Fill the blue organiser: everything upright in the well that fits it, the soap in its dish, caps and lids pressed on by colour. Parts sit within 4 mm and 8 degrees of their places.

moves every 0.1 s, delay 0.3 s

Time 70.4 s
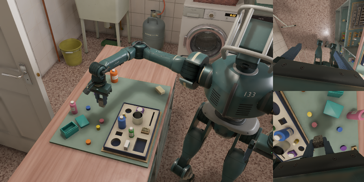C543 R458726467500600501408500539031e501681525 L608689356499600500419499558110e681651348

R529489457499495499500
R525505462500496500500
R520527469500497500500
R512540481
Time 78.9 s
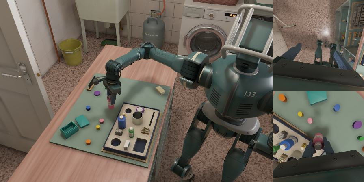C543 R474730476489599494448499585032e516692541 L608689356499600500419499558110e682651348

R526511499e510506505
R514513499e507503504
R504509499
R501504501500500499500
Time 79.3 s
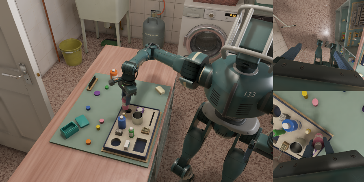C543 R488732476489599495448499586032e522697545 L608689356499600500419499558110e682651348

hold
hold
hold
R500501499
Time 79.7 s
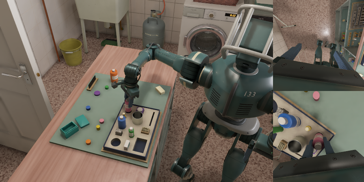C543 R489735476490599494448500585032e523697546 L608689356499600500419499558110e682651348

R500503499
R500504500
R500505501
R500505500
R500506500
R500506500
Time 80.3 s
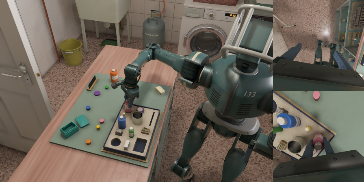C543 R489736476490599494448500585032e524696546 L608689356499600500419499558110e682651348

R500506500
R500505500
R500505500
R500505500
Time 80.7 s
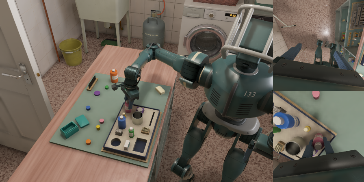C543 R489739476490599494448500585032e524696546 L608689356499600500419499558110e682651348

R500505500
R500504500
hold
hold
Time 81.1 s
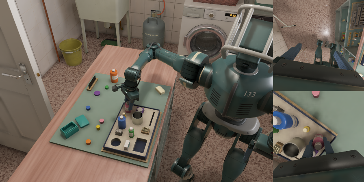C543 R489741476490599494448500585032e524696547 L608689356499600500419499558110e682651348

R500500500500500500512
hold
hold
hold
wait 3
